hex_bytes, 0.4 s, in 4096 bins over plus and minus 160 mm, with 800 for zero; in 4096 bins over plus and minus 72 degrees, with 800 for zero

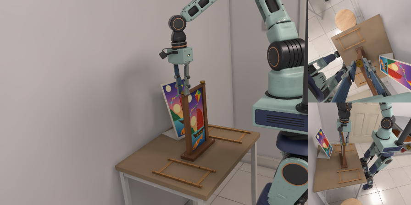R 83 365 1219, 0 100 0, -68 0 73, 27. Base. Camera 703, -4 32 95, 99 12 0

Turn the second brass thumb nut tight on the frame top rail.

8007FA7FB800800800FF5800800800
